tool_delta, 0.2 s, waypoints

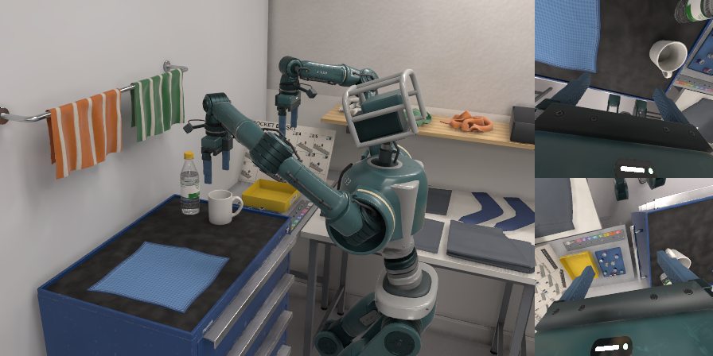R 82 526 1759, 0 100 0, -35 0 -94, 110. L -136 589 1497, 0 100 0, 35 0 94, 110. Base. Camera 973, 1 37 93, 100 -2 0

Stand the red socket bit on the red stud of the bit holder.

R500500500500500500500 L500500500500500500500 B517489498
